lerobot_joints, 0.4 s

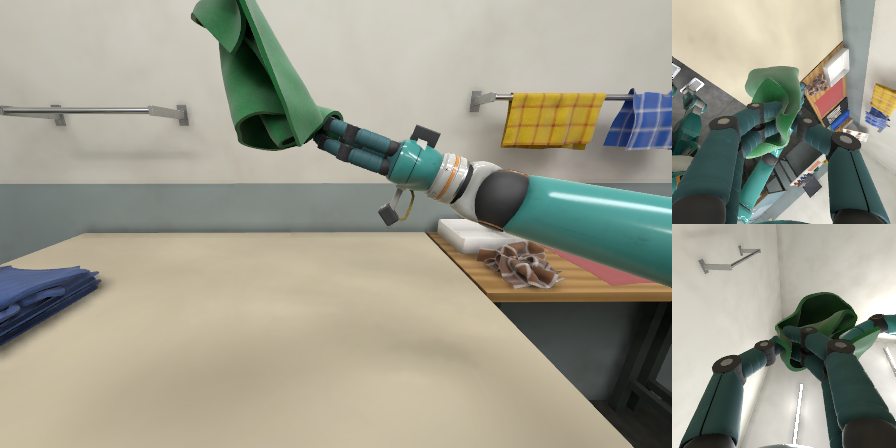R joints 53 32 -38 72 -13 44 -16, 579 10 1099, 22 91 34, -97 24 -1, 0, tips 0 -6 143, 12 6 144, -12 7 145. L joints 121 69 -85 88 -54 69 6, 514 121 1248, 28 -48 -83, 69 -50 52, 2, tips 0 10 143, 12 -10 145, -12 -9 145. Torso joints 487. Base. Head 0 17. Camera 202 0 1090, 96 0 -30, 0 -100 0
{"right_j1.pos": 53.4, "right_j2.pos": 32.0, "right_j3.pos": -38.2, "right_j4.pos": 71.9, "right_j5.pos": -13.3, "right_j6.pos": 43.6, "right_j7.pos": -16.3, "right_grip.pos": 0, "right_thumb_x.pos": 0.0, "right_thumb_y.pos": -6.0, "right_thumb_z.pos": 142.9, "right_index_x.pos": 11.5, "right_index_y.pos": 6.2, "right_index_z.pos": 144.4, "right_middle_x.pos": -11.5, "right_middle_y.pos": 6.6, "right_middle_z.pos": 144.9, "left_j1.pos": 120.8, "left_j2.pos": 69.2, "left_j3.pos": -84.8, "left_j4.pos": 88.2, "left_j5.pos": -53.8, "left_j6.pos": 69.4, "left_j7.pos": 6.1, "left_grip.pos": 2, "left_thumb_x.pos": 0.0, "left_thumb_y.pos": 9.9, "left_thumb_z.pos": 142.7, "left_index_x.pos": 11.5, "left_index_y.pos": -9.6, "left_index_z.pos": 144.7, "left_middle_x.pos": -11.5, "left_middle_y.pos": -9.4, "left_middle_z.pos": 145.0, "t1.pos": 487.0, "forward.pos": 0.0, "left.pos": 0.0, "turn_left.pos": 0.0, "pan.pos": 0.0, "tilt.pos": 17.2}

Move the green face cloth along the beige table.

{"right_j1.pos": 59.3, "right_j2.pos": 43.5, "right_j3.pos": -46.0, "right_j4.pos": 80.0, "right_j5.pos": -16.4, "right_j6.pos": 38.2, "right_j7.pos": -4.1, "right_grip.pos": 0, "right_thumb_x.pos": 0.0, "right_thumb_y.pos": 16.0, "right_thumb_z.pos": 129.2, "right_index_x.pos": 11.5, "right_index_y.pos": -10.5, "right_index_z.pos": 135.5, "right_middle_x.pos": -11.5, "right_middle_y.pos": -12.3, "right_middle_z.pos": 135.0, "left_j1.pos": 117.2, "left_j2.pos": 70.8, "left_j3.pos": -84.5, "left_j4.pos": 88.3, "left_j5.pos": -51.0, "left_j6.pos": 68.7, "left_j7.pos": 4.9, "left_grip.pos": 0, "left_thumb_x.pos": 0.0, "left_thumb_y.pos": -12.2, "left_thumb_z.pos": 130.0, "left_index_x.pos": 11.5, "left_index_y.pos": 8.1, "left_index_z.pos": 136.8, "left_middle_x.pos": -11.5, "left_middle_y.pos": 7.0, "left_middle_z.pos": 136.5, "t1.pos": 487.0, "forward.pos": 0.2, "left.pos": 0.1, "turn_left.pos": 0.0, "pan.pos": 0.0, "tilt.pos": 17.2}
